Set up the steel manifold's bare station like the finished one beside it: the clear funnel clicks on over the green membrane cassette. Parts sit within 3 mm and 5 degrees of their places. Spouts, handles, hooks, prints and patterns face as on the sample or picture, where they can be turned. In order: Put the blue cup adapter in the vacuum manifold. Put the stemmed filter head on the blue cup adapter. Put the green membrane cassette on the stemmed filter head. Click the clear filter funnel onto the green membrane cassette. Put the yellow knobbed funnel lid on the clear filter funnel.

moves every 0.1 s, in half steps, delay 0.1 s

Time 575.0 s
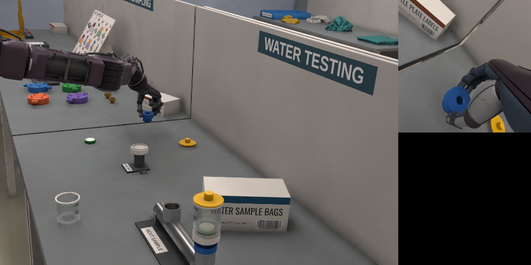C520 R469631651500600500579500562038t513510605i520561605m505560605r492534550l482533545e448578569

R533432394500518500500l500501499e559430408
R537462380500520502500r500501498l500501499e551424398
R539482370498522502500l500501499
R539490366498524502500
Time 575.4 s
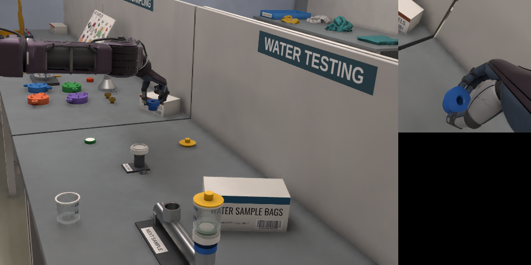C520 R476617631500600501585499552038t513510604i520560605m505560605r492535548l482534544e460564551

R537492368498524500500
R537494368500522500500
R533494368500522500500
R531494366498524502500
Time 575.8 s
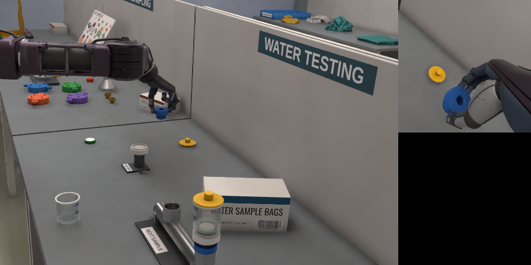C520 R484615604500600501593500538037t513510604i520559605m505560605r492536548l482535543e464562527

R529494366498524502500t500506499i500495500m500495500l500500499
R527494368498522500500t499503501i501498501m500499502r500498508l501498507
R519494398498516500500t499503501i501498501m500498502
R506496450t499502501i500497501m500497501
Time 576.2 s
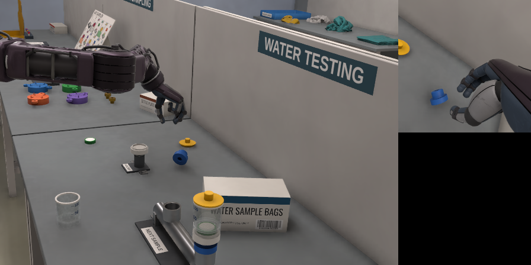C520 R491614576500600500598500522021t513520604i520554605m505554604r492535549l482534544e461563503

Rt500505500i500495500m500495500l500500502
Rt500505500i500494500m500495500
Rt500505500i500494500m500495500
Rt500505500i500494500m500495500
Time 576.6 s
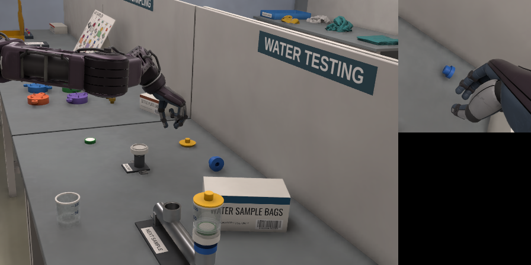C520 R492614570499600500598501518013t513524605i520550606m505550605r492534555l482533550e460563498

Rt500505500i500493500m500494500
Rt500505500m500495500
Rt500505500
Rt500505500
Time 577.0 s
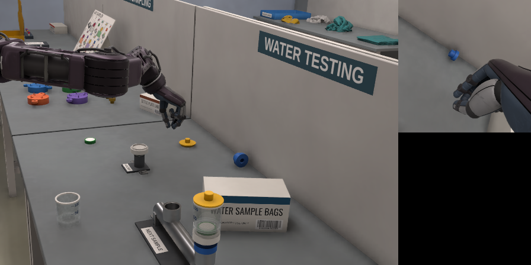C520 R492614569499600500598501518000t513530605i520543606m505543606r492534555l482533550e460563498

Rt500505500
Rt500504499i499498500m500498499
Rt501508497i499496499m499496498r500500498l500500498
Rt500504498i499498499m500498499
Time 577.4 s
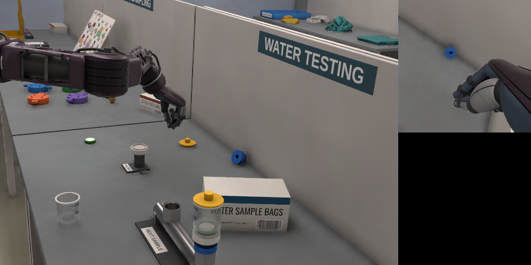C520 R492614569499600500598501518000t513534605i520542606m505542606r492534555l482533550e460563498

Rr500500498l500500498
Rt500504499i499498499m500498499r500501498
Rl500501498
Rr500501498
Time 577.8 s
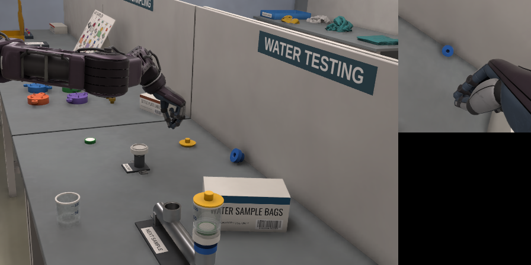C520 R492614569499600500598501518000t513534604i520542605m506541605r492534553l482533548e460563498

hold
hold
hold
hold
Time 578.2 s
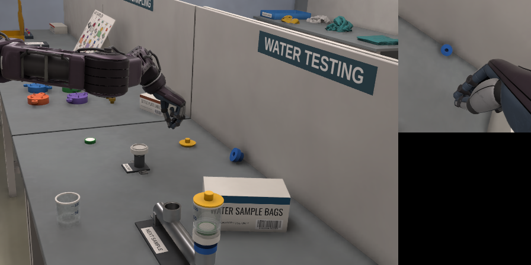C520 R492614569499600500598501518000t513535605i520542605m505541605r492535551l482534546e460563498

R510502510498496500500t500502499i500501500m500501499
R522506520494488498500t500489501i501512502m501513501r500500501l500500501
R530510528486474496500t500474501i502527502m501526502r500500502l501499502
R534512532478460494500t500469500i502531500m500527501r500500503l500499503
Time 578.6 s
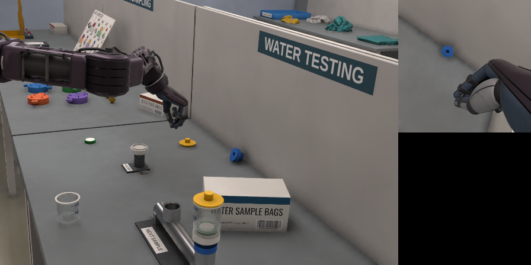C520 R494614571500600498598501522000t513533604i520545606m506545605r492535551l482534547e460563500

R532512532474452492500i499522499m499523499r500500502
R530512530474450488500i498511498r500500502
R526510528476450486500i498504499l500500501
R526510526476450484500r500499501
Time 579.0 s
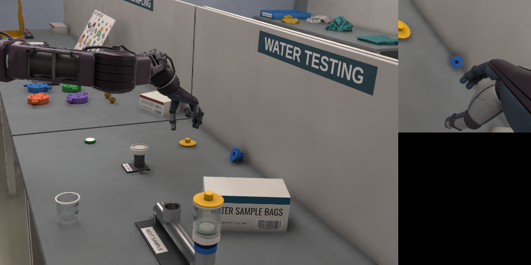C520 R502617577509598482586502552058t512504605i520575606m505575606r492535554l482533549e462563507

R526510526478450482500e506488524
R526512526480448480500e506490522
R524510526482450478500e504498516
R524512522482450478500e502506512
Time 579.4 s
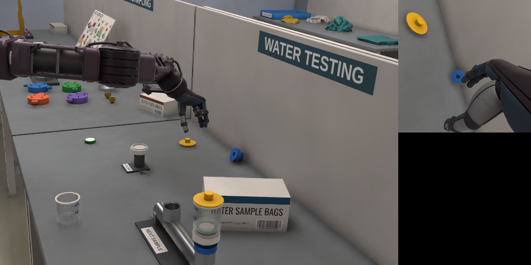C520 R509619583529592473562504579062t512502604i520576606m505577606r492534555l482533550e463562513

R526510522484450476500e500506506
R526512522488450474500e500510504
R524516520490450474500e500510502
R524518518492450472500e500508502
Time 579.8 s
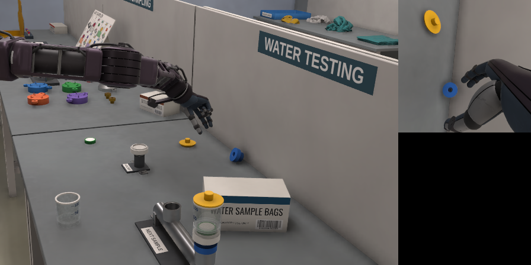C520 R515622588553582478530506595062t512502604i520576606m505577606r492534555l482533550e464563515

R524520516494450472500e500510502
R524524514496450472500e500518502
R528530514498450472500
R530536512502452474500
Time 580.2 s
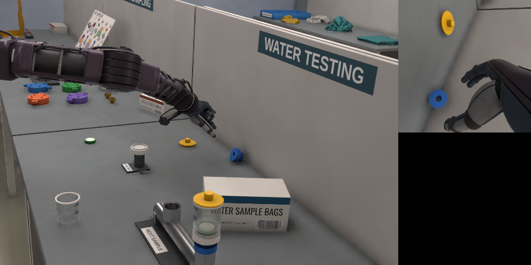C520 R522626592573568498496508600062t512502604i520576606m505577606r492534555l482533550e464565516

R530542510502466482500
R528544510502482490500
R520534508
R512520504
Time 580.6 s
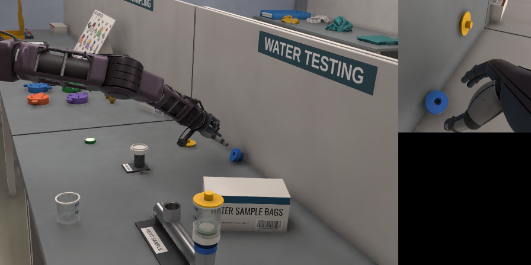C520 R529634595580558517472510596062t512502604i520576606m505577606r492534555l482533550e464571522

R504508500
hold
hold
hold
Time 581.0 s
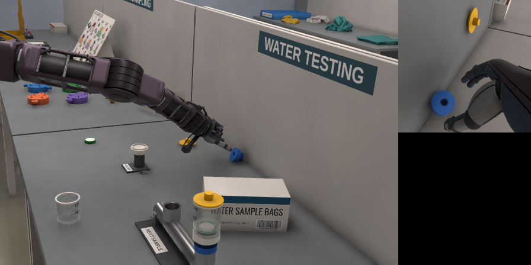C520 R531637595580557518472509595062t512502604i520576606m505577606r492534555l482533550e464573526

R506510504500498496500
R516522504502498494500
R524530506502498494500
R526532506500496494500
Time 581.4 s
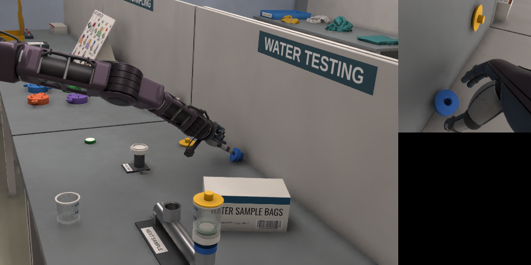C520 R533641596581555519471509595062t512502604i520576606m505577606r492534555l482533550e463576528

R522526506
R516514506
hold
hold
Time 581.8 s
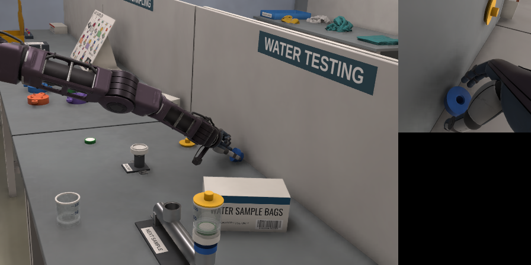C520 R538645597582554521469510595062t512502604i520576606m505577606r492534555l482533550e460584539

hold
R498498500
Rt500505500i500496500m500495500
R498500500502502498500
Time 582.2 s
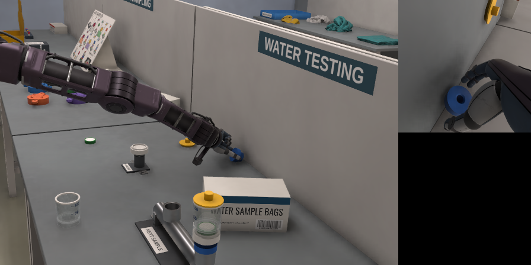C520 R538645597582554521470510595061t512502604i520576606m505577606r492534555l482533550e460584540

R500498500t500505500i500496500m500495500
Rt500505500i500496500m500495500
R498498500t500504500i500496500m500495500
Rt500504500i500496500m500495500
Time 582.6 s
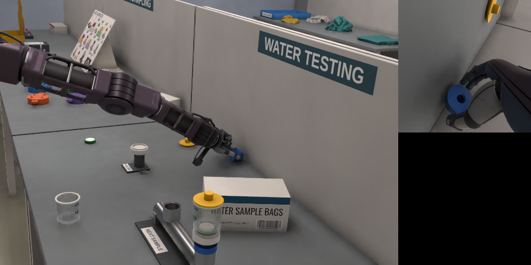C520 R539645597582553520471509595049t513509605i520571606m505570606r492534555l482533550e459585540

Rt500504500i500496500m500495500
Rt500504500i500495500m500494500
Rt500504500i500495500m500494500
Rt500499500i500495500m500499500
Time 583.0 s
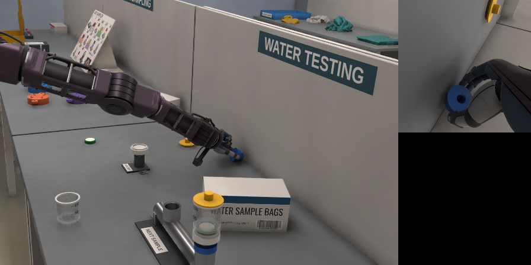C520 R539646597582553520471509595040t513512605i520565606m505564606r492534555l482533550e459585540

Ri500497500m500500499
Rt500505500i500499500m500497499
Rt501512498i500497499m500494498r500500498l501500498
Rt501509499i500499499m500496499
R496494500t501509499i500497499m500496499r500500497
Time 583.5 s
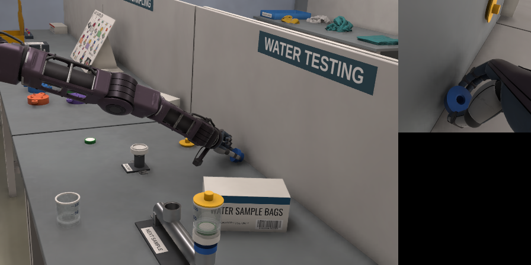C520 R539646597582553520471509595038t512512605i520563606m505563605r492534555l482533550e459585540

R494488500m500495499l500500498
R488478498i500496500r500500498
R480466494t500509499r500500498l500500498
R466444490500502502500r500500498l501501498
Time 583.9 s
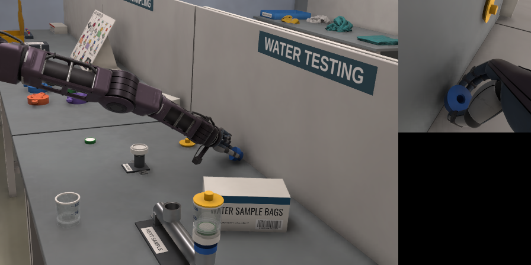C520 R538644597582553520471509595038t513513604i520564605m505563605r492534552l482533547e461582537

R452422488500506504500r500500498
R444408486498518510500t500510498i499495499m500494498r500500498l500500498
R442404482496530516500t500512498r500501498l500500498
R444412476498538522500i499494499m500493498e498436446
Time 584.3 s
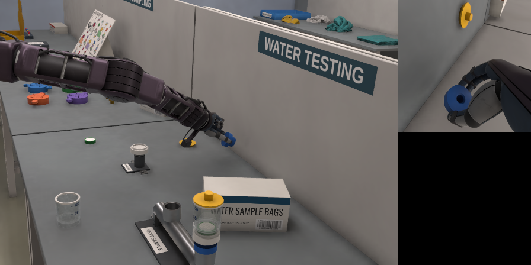C520 R531632594582555517474509596038t513513604i520564605m505563605r492534550l483534545e464570519

R450426468498544526500l500501499
R458440456500548528500r499501499
R462450444502548528500
R468462434506548526500
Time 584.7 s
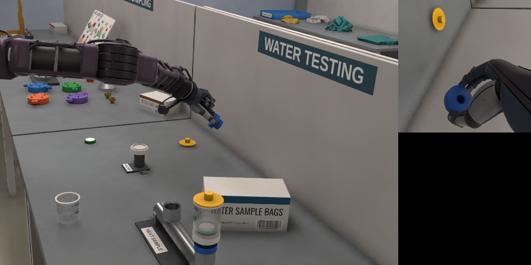C520 R520614586572569491505509600037t513513604i520563605m505562605r492535548l482534543e463559510

R472472428508550526500
R477482422508550526500
R481488418510550524500
R485494416514550524500
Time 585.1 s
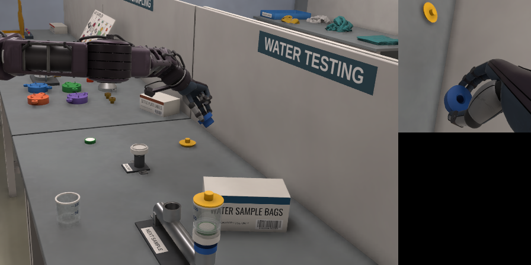C520 R513608571551581473537507593037t513513604i520563605m505562605r491535548l482534543e460556500

R487496416516550522500
R487498416516548520500
R485498416518548518500
R485496414520548516500
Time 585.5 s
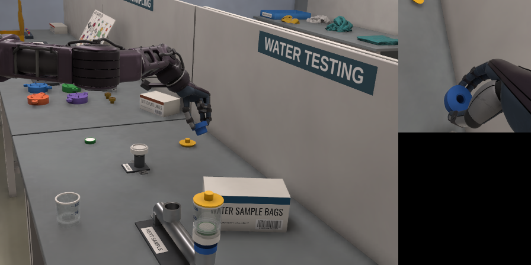C520 R510607555530590469562506578037t513513604i520563605m505562605r491535548l482534543e455557488

R485496414520548514500
R485498414522548512500
R483498416524546512500
R483498412524548510500
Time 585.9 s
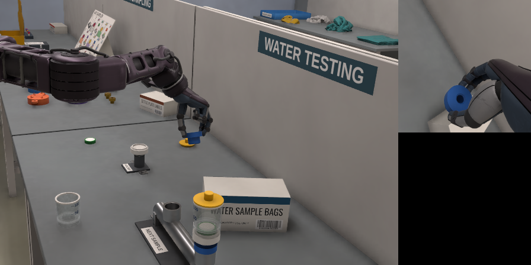C520 R506607535507597478587505549037t513513604i520563605m505562605r491535548l482534543e447560476

R483496412524548506500
R483498412524548504500e438526448
R483498412524548502500e434534452
R481500406524546500500e430534454
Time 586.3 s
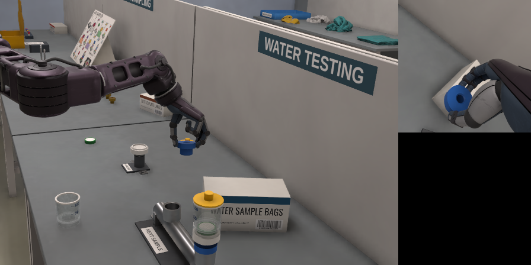C520 R503607519498600493598504521037t513513604i520563605m505562605r491535548l482534543e435564464

R479504402524544498500
R479514400518534496500
R481522410510522496500
R484532432504510500500
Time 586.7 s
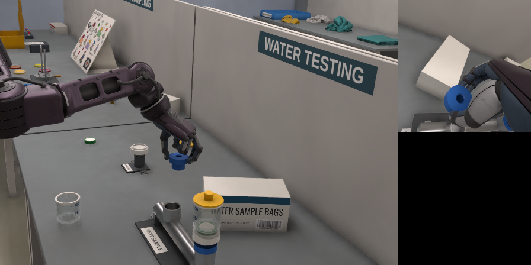C520 R499608497500599513599502487037t512513604i520563605m505562605r491535548l482534543e420570455

R490536458
R496532480t502512498r500501499l500501500
R498522494e496510500
R498512502
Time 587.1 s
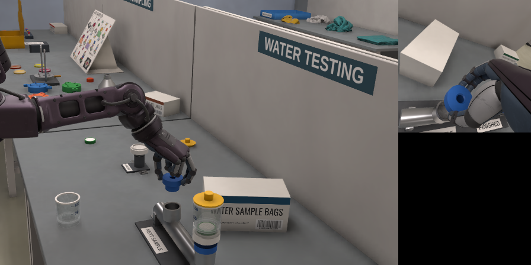C520 R497615486500599515599502483037t513513604i520563605m505562605r491535547l482535543e413573452

hold
hold
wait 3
R502498504
R502498506t500512498
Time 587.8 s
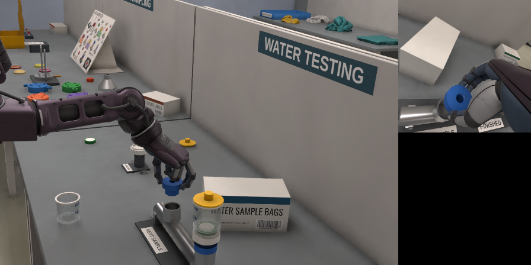C520 R496617486500599515599502483037t514513604i520563605m505562605r491536547l482535543e412574452

hold
R500500502
R500500502
Rt500515498i499493499m500492498
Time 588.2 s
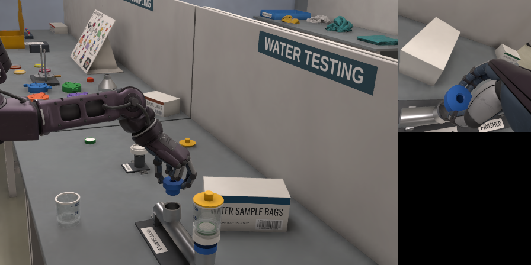C520 R497616486500599515599502483037t513513604i520563605m505562605r491536547l482535543e413574452

Rt501525494i499488497m500487496r500500501
Rt502534490i498484496m500483494
hold
Rt504535489i498483496m499482494r500500499
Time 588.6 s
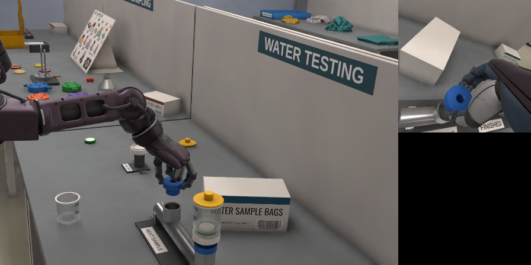C520 R497617486500599515599502483036t512513604i520562605m506562605r491536548l482535543e413573452

hold
hold
R498510502498502498500
R498524500
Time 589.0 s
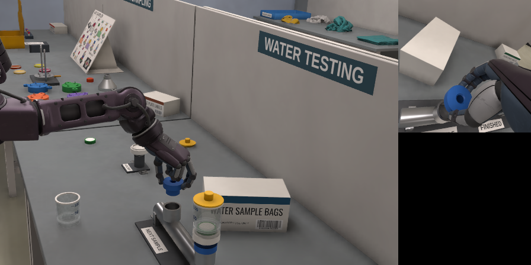C520 R497617486500599515599502483035t512514605i520562605m505561605r492536547l482535543e413573452

R498532500
R498534500498500500500
R500530502
R500524502
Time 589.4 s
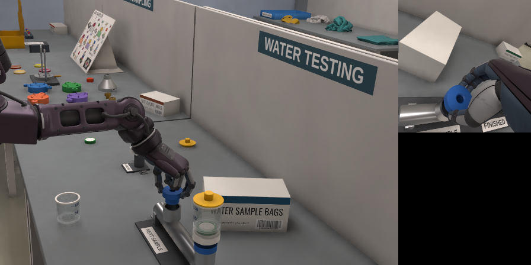C520 R497622486501599514598501482035t512514605i520562605m505561605r492536547l482535543e413574452

R500520502
R498522502
R498524502
R500524504
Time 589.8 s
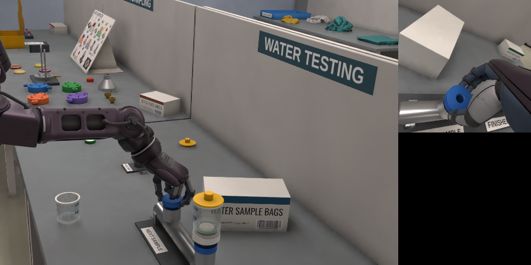C520 R497627486501599514598501482035t513514605i520562605m505561605r492536547l482535543e413574452

R500522502
R500526502e502510502
R500526502
R500522502
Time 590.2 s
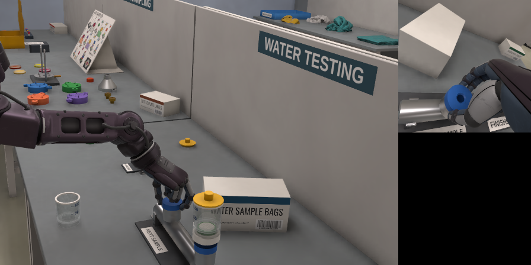C520 R497629486502599514598500482035t513514605i519562605m505561605r492536547l482535543e414574453

R500512502
R500502502
R500502502
hold
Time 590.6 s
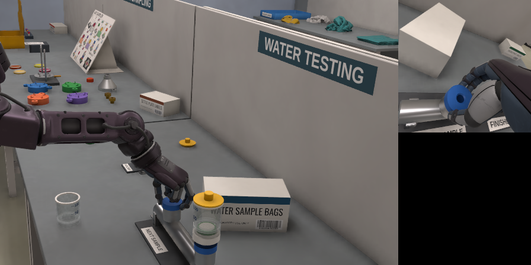C520 R497629486501599514598501482035t513513605i519562605m505561605r492536547l482535543e414575453

hold
R498502504t501519496i499491498m500491497
Rt500499500i500499500m500499500
Rt500498500i500502500m500502500
R500498502t500496500i500504500m500504500
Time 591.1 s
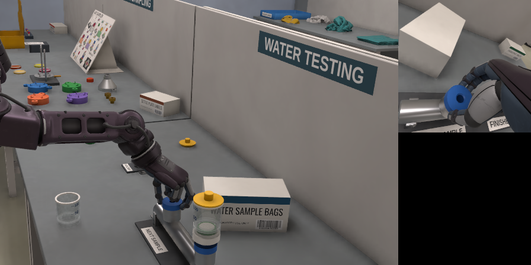C520 R497628486501599514598501482036t513513605i520563605m505562605r492536547l482535543e413575453

R498488502t500491500i500510500m500510500r500500501l500500501
R498472506t500485499i500517500m500518500r500497503l500498504
R494450524498496500500t500489500i500512500m500514500r500498505l500499503
R486434548498490500500t500495500m500507500r500499503l501498504
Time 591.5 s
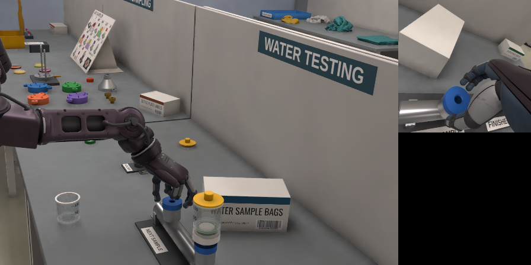C520 R497627485501599514598501482051t513506605i520570605m505569605r492536548l482535544e413574452

R475444582496474500500r500500502l501499503e514492504
R469464610496460500500t500501500r500500502e524494508
R465482624494452500500t500501500e538488514
R463494628494450500500r500500502l500500502e548484520
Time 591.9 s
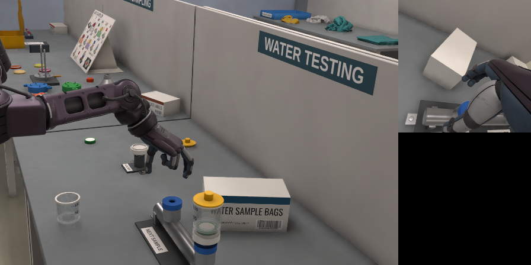C520 R492615501500599511600500499069t513498605i520579605m505580605r492534552l482533548e416572453

R463500628494450500500r500500502e556484526
R463500628496448498500l500500501
R461500628496446498500r500500501
R461500628496448498500
